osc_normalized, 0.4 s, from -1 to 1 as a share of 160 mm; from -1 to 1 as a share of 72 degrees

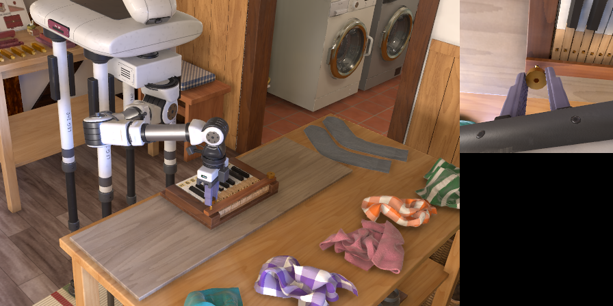R 681 -163 107, 0 0 -100, -33 94 0, 25. Base. Camera 1625 -1131 1043, -58 64 -50, 71 70 7

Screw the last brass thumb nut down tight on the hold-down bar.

[0.000, 0.005, -0.011, 0.002, 0.000, 0.021, 0.62, 0.000, 0.000, 0.000]
